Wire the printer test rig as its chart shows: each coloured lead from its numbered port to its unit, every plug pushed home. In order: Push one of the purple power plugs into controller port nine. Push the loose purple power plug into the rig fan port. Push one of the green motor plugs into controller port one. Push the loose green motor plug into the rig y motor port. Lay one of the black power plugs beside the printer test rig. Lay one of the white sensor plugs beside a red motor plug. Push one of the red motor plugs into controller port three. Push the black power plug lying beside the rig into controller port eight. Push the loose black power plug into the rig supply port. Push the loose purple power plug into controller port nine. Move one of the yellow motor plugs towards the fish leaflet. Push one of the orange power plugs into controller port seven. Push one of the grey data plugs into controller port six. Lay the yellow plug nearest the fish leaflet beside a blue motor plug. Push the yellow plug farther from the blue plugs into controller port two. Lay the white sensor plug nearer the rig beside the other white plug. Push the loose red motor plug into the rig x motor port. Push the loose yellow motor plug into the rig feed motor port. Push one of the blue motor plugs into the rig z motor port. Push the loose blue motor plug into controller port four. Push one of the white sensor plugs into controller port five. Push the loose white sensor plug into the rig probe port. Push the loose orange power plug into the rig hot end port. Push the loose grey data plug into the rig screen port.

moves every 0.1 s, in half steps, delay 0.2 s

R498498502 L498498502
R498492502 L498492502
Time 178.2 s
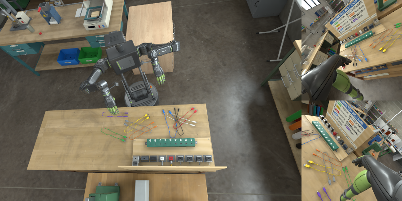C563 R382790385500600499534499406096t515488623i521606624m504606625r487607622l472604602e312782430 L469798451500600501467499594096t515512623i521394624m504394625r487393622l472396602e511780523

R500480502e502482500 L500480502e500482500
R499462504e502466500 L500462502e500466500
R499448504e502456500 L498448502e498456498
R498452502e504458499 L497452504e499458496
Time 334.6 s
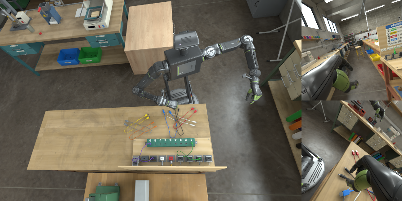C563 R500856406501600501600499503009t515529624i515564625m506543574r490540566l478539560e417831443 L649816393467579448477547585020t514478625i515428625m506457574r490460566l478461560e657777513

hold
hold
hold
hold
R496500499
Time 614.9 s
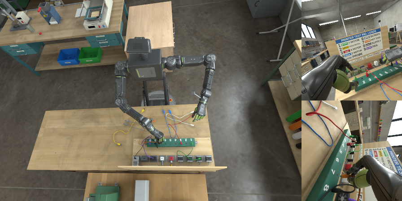C563 R466847321498576436598488483000t512537625i525553627m506550625r490543556l478542550e385808404 L537816360453578459502547588021t515479624i515428625m506457574r490459566l478460559e578779474

hold
hold
R497500504
R497502504
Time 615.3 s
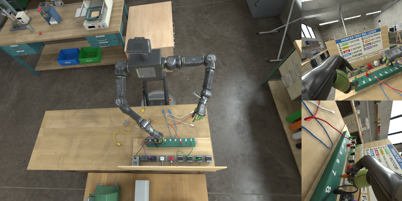C563 R466848321502580440597485483000t512537625i525553627m506550625r490543556l478542550e385807403 L537816361453578459502547588021t515479624i515428625m506457574r490459566l478460559e578779474

R497504504
R497506504
R495508503
R493510503
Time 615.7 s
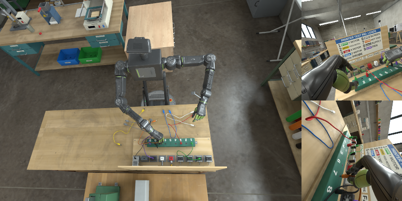C563 R466849321502580441597485483000t512537625i525553627m506550625r490543556l478542550e385807403 L537816360453578459502547588021t515479624i515428625m506457574r490459566l478460559e578779474

R493508503t504513496i497490496m500497498
Rt504514496i497489496m500496498
Rt505515495
Rt505516495i496488496m500495498
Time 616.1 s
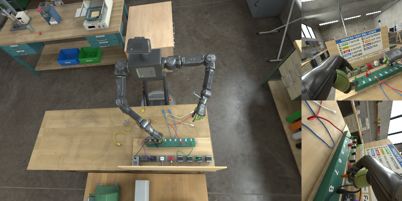C563 R466850322502580440597484483000t512538624i525553626m506549624r490543556l478542550e385808404 L537816361453578459502547588021t515479624i515428625m506457574r490459566l478460559e578779474

hold
Rt505517494i496487495m500495497
R495512503t505519493i496487495m499494497
R494518501
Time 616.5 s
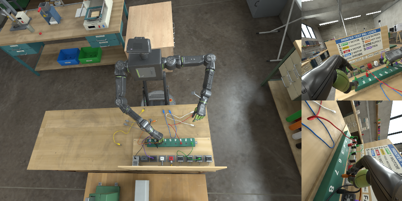C563 R466850322502580440597484483000t512538624i525553626m506549624r490543556l478542550e385808404 L537816361453578459502547588021t515479624i515428625m506457574r490459566l478460559e578779474

R492524500
R490528500
R490532500
R488536500 L496498499
